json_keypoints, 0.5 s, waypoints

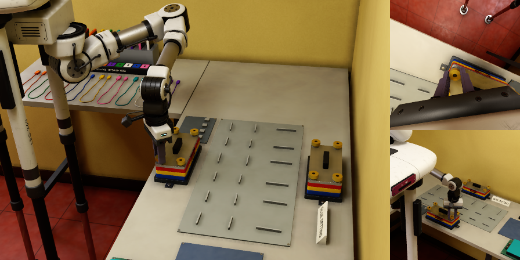R 530 -155 78, 0 0 -100, -51 86 0, 24. Base. Camera 827 -1415 929, -13 85 -51, 99 12 -4
{"arm": {"points": [530.4, -155.5, 198.0, 541.7, -174.4, 78.0, 519.3, -136.2, 78.0]}, "base": [0.0, 0.0, 0.000]}

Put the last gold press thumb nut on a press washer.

{"arm": {"points": [530.4, -155.1, 196.8, 524.4, -163.3, 76.9, 536.6, -147.4, 76.8]}, "base": [-0.1, 0.0, 0.000]}
